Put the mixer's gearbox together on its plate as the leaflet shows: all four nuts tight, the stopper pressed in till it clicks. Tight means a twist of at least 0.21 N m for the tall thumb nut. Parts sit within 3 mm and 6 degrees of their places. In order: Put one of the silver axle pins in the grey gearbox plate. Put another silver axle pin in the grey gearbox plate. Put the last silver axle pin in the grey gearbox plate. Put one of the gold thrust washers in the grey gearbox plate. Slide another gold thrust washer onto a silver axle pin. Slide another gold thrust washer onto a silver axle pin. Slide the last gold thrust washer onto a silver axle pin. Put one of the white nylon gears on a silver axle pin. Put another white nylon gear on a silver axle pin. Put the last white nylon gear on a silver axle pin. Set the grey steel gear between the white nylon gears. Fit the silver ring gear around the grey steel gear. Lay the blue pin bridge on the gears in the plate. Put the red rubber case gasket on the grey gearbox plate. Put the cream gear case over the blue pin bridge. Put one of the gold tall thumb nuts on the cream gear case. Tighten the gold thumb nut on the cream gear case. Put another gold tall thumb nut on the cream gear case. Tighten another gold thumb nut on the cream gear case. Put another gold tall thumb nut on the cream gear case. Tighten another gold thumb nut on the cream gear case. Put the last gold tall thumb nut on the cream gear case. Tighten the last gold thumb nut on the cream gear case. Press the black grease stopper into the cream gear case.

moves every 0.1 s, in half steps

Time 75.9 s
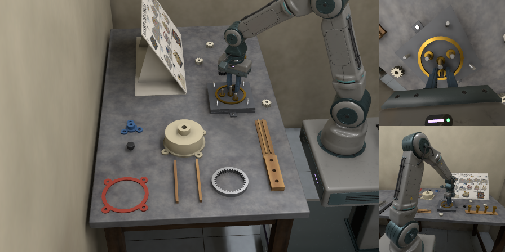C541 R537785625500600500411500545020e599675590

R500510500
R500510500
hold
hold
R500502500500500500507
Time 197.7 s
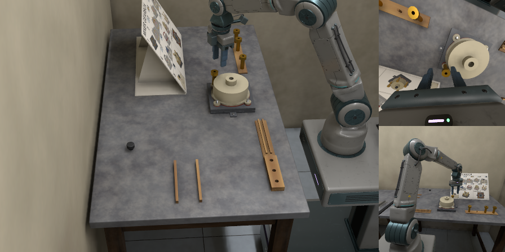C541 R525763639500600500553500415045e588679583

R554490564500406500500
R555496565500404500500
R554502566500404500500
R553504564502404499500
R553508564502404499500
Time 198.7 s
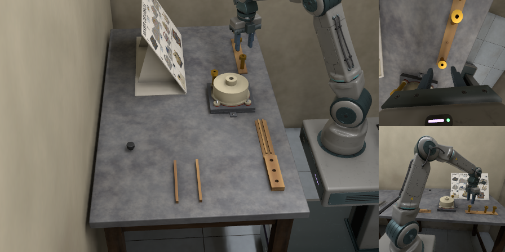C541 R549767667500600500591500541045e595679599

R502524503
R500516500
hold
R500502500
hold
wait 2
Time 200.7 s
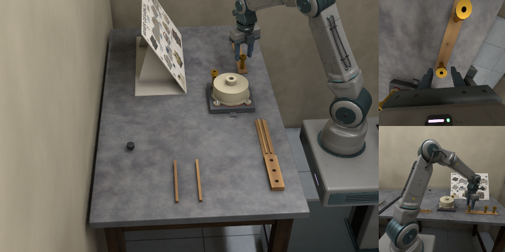C541 R549779668500600500590500543045e592681602

R500500500500500500460
hold
hold
R500500500500500500475
hold
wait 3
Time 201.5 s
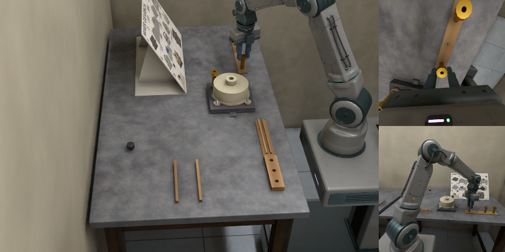C541 R549779668500600500590500543026e592681602

R500476500
R501454497500496500500
R501440481500484500500
R501444461500466500500
R499448434500440500500
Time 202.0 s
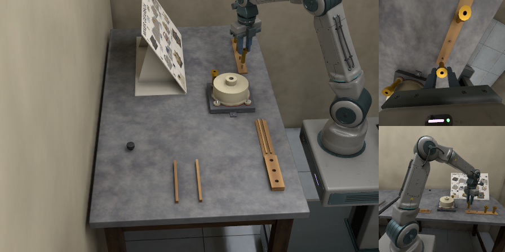C541 R549769664500600500585500553026e597678598

R498452411500422500500
R498460400500412500500
R497468398500410500500
R498474400499408498500
R498476400499410498500
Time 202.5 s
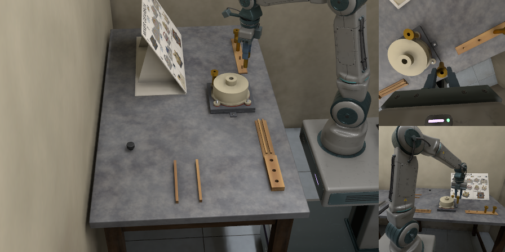C541 R549760640500600501526500597026e612671586

R497476398499410498500
R499480397500410500500
R499486397498410501500
R499494402497412499500
R499506418499424498500
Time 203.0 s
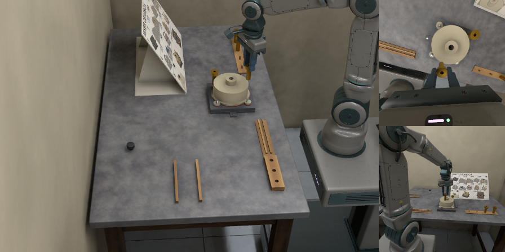C541 R549756615500600500450500586026e624669579

R497518437500442500500
R498538464500468500500
R499550487
R499548498
R500536500498500501500
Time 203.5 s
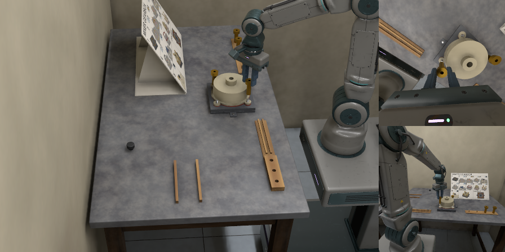C541 R548765606500600500428500570026e623669578

R502522499
R501512502500500500500
R500504500
R500502500
hold
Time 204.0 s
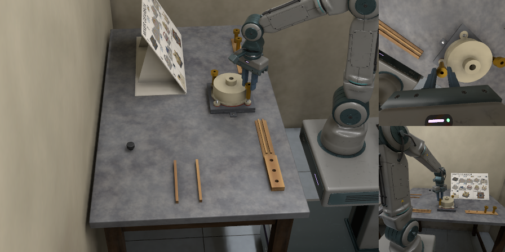C541 R549768606500600500428500570026e622670579

hold
hold
R500500500501500502500
R500504500
R502508499502500503500
R500512500
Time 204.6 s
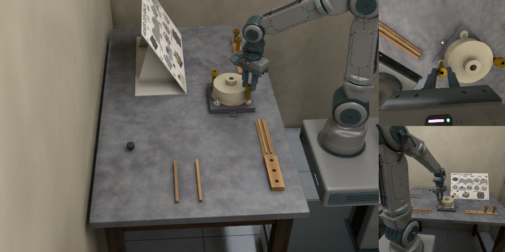C541 R549769606499600501428499570026e622670579

R500512500
R500512500
R500508500
R502504499
hold
hold
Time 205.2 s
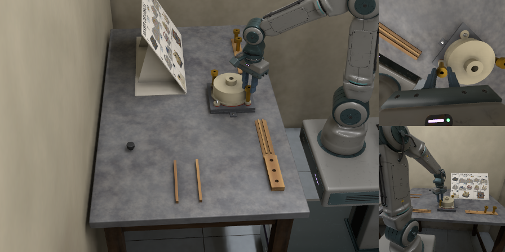C541 R549771606498600501428498570026e622670579

R500502500500510500500
R500502500500524500500
R502502499498558501500
R502502499498590501500
R502502499498608501500
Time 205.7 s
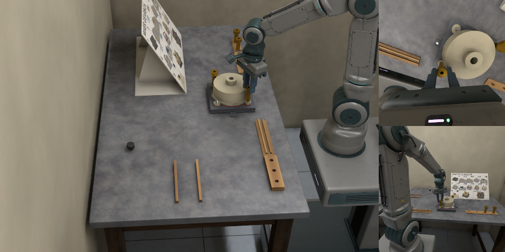C541 R549771606498600501458498591026e622670579

R501502497498610501500
R501502497497612502500
R501502497497612502500
R501502497497612502500
R501502497497612502500
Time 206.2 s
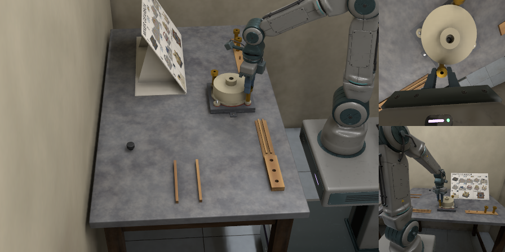C541 R549771606499600502550499587026e622670579

R501502497497612502500
R501502497497612502500
R501502497497612502500
R501502497496612505500
R501502497496612505500
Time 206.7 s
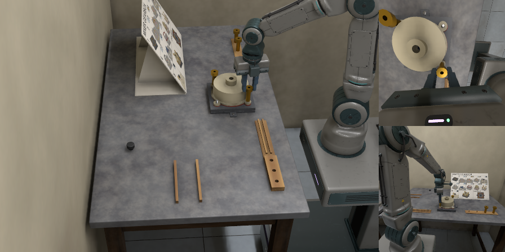C541 R549771606499600502600500508026e621670579

R501502497498612504500
R499502498498612504500
R499502498498612504500
R499502498498612504500
R499502498498612504500
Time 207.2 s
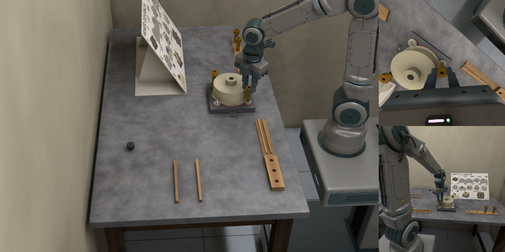C541 R549771606499600501563501423026e621670579

R499502498498612504500
R499502498499604503500
R499502498499570503500
hold
hold
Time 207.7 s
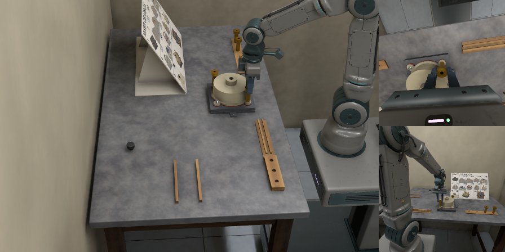C541 R549772606499600501499501400026e621670579

hold
R500500500500500500500
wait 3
R499502498500490500511
R499502498500474500500
R499502498500440500500
R500500500502406499500
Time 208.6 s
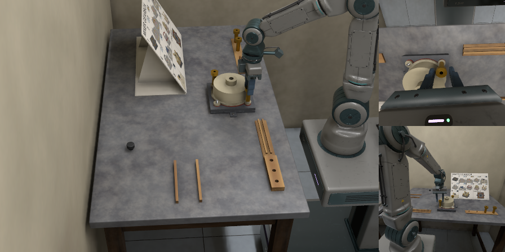C541 R549772606499600501511501401037e621670579

R500500500502386499500
R500500500502380499500
R500500500502380499500
R500500500502380499500
R500500500502380499500
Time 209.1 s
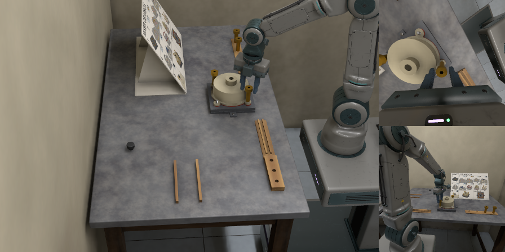C541 R549772606498600501594502465037e621670579

R500500500502382499500
R500500500502382499500
R500500500502380499500
R500500500502380499500
R500500500502380499500
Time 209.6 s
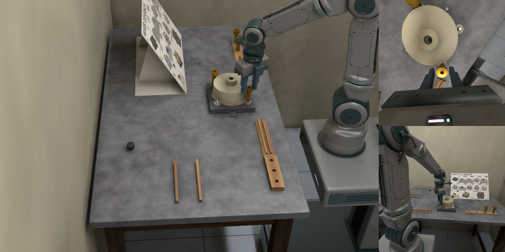C541 R549772606498600501578501563037e622670579

R500500500503380498500
R500500500503380498500
R500500500502382499500
R500500500502382499500
R500500500502382499500
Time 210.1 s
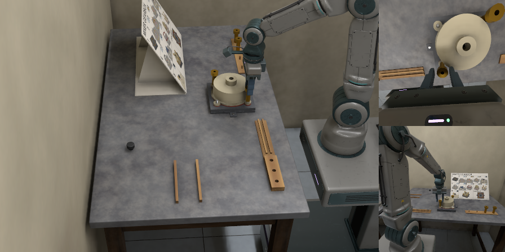C541 R549772606498600500496499600037e622670579

R500500500503380498500
R501500502503380498500
R500500500502380499500
R500500500502380499500
R500500500502380499500
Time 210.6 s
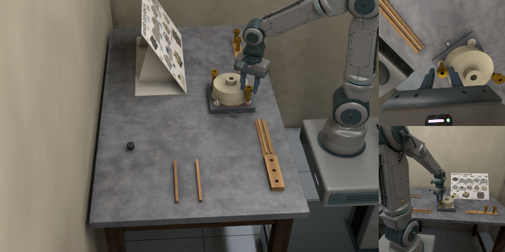C541 R549772606498600501412498547037e621670579

R500500500502382499500
R500500500502382499500
R500500500502380499500
R500500500502388499500
R500500500502426499500
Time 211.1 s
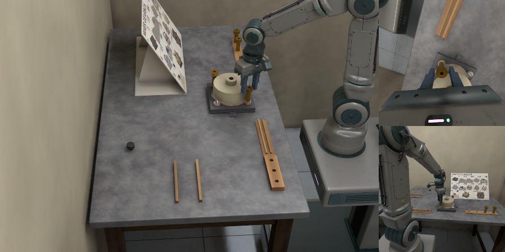C541 R549772606499600500420499440037e621670579

hold
hold
hold
R500500500500510500464
R500500500500526500500
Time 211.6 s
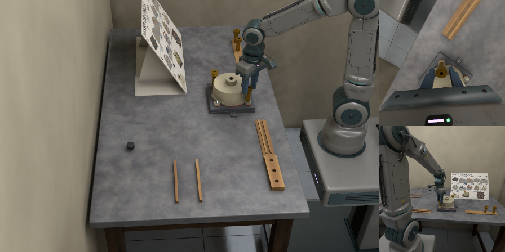C541 R549772606499600501427500431029e621670579

R500500500498562501500
R498500501498596501500
R498500501499614503500
R500500500499618503500
R500500500498620504500
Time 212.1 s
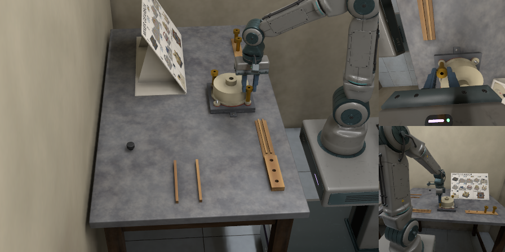C541 R549772606499600501400499502026e621670579

R500500500498620504500
R500500500498620504500
R500500500499620503500
R500500500499620503500
R502500499499620503500
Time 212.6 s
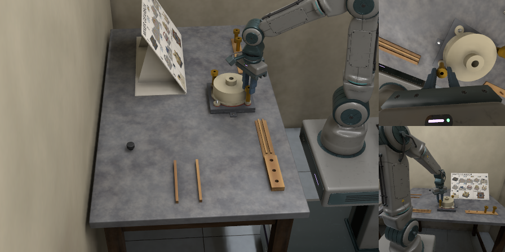C541 R549772606499600501452499588026e621670579

R502500499498618504500
R502500499497618502500
R502500499497620502500
R502500499497620502500
R501500497497620502500
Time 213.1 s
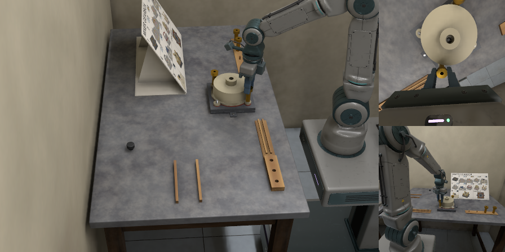C541 R548772606499600501542499591026e621670579

R501500497497620502500
R501500497497620502500
R501500497497618502500
R501500497498618504500
R500500496498620504500
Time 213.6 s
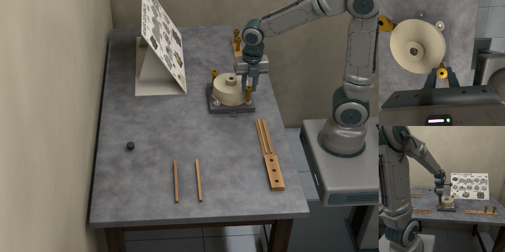C541 R549772607500600502600500500026e621670579

R500500496496620505500
R500500496498620505500
R498500497498620505500
R498500497498620504500
R498500497498618504500
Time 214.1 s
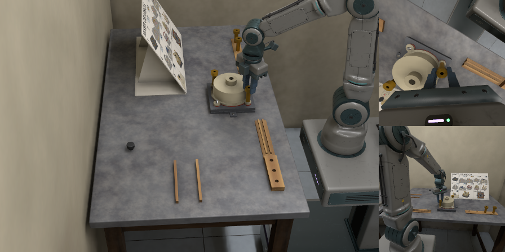C541 R549772607500600501559501419026e621670579

R498500497498612504500
R499500498499574503500
hold
hold
hold
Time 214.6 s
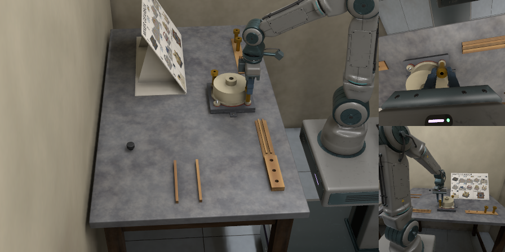C541 R549772606499600501499501400026e621670579

R497500499501490502511
R497500499501474502500
R497500499501438502500
R500500500500404500500
R500500500502384499500
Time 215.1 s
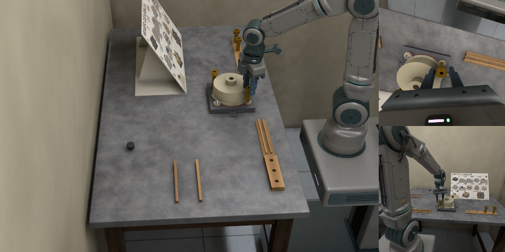C541 R549772606498600501537501407037e621670579

R500500500502382499500
R500500500502380499500
R500500500502380499500
R500500500502380499500
R500500500502382499500
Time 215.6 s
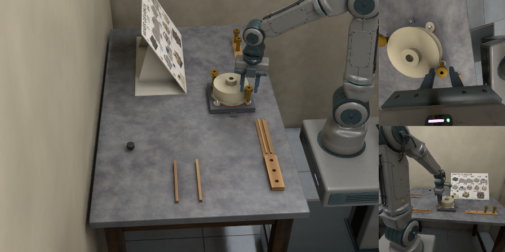C541 R549772606498600501600502495037e621670579

R500500500502382499500
R500500500502380499500
R500500500503380498500
R500500500503380498500
R499500498502380499500
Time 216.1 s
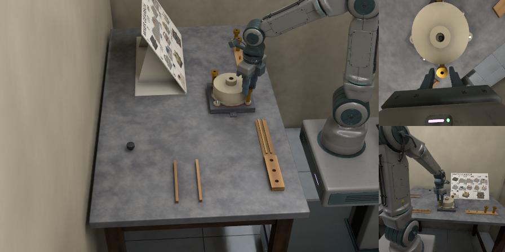C541 R549772606498600501555500584037e621670579

R500500500502382499500
R500500500502382499500
R500500500503380498500
R500500500503380498500
R500498500502380499500
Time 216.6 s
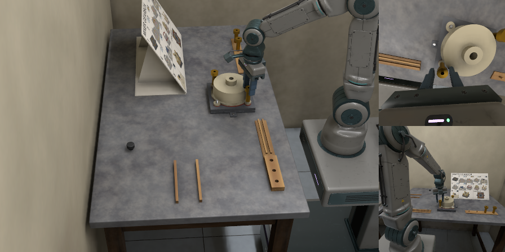C541 R549772606498600501455498590037e621670579

R501498502502382499500
R501500502502382499500
R500500500503380498500
R500500500503380498500
R500500500502380499500
